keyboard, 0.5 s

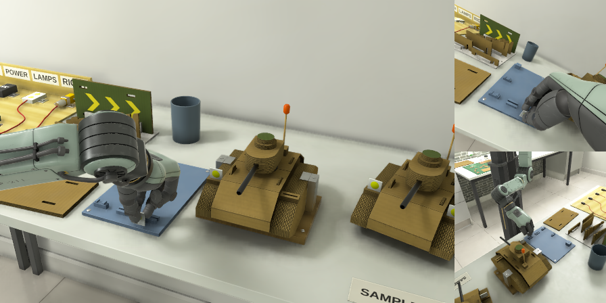R -144 472 669, -15 97 16, 42 -9 90, 0, tips 20 44 149, 31 63 150, 8 65 150, -13 49 80. Camera 1354, 1 47 88, 100 -2 0

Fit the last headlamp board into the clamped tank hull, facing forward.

> d6 r25 s1 x1 thumb 1 8 -3 index 0 -4 -1 middle 0 -3 -2 ring 0 0 -6
